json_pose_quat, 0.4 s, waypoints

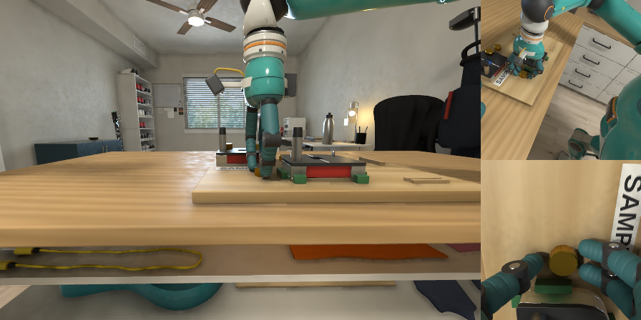R 468 41 34, 0 0 -100, 96 29 1, 30, tips 0 -24 146, 12 23 147, -12 23 146. L 299 268 323, 29 -84 -46, -86 -44 27, 126, tips 0 75 145, 12 -74 147, -12 -74 147. Base. Camera 180 18 89, 97 19 -17, 19 -98 0
{"right": {"position": [0.468, 0.041, 0.034], "rotation": [0.001, 0.596, 0.803, 0.002], "gripper": 0.030, "thumb": [0.000, -0.024, 0.146], "index": [0.012, 0.023, 0.147], "middle": [-0.012, 0.023, 0.146]}, "left": {"position": [0.299, 0.268, 0.323], "rotation": [0.361, 0.764, -0.385, 0.371], "gripper": 0.126, "thumb": [0.000, 0.075, 0.145], "index": [0.012, -0.074, 0.147], "middle": [-0.012, -0.074, 0.147]}, "base": [0.000, 0.000, 0.000]}

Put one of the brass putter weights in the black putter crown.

{"right": {"position": [0.468, 0.040, 0.034], "gripper": 0.012, "thumb": [0.000, -0.014, 0.146], "index": [0.012, 0.014, 0.147], "middle": [-0.012, 0.015, 0.146]}}
